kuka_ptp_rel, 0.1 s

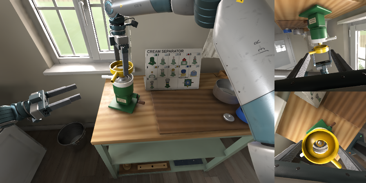R joints 121 3 -120 66 -50 80 123, 683 11 275, 0 0 -100, -95 -30 0, 123. L joints 100 76 -125 118 38 30 38, 570 235 221, 46 -89 0, 89 46 0, 76. Torso joints 697. Base. Camera 139 -7 579, 74 -9 -67, -12 -99 0

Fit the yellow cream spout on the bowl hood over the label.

R: GRIP(112.8)
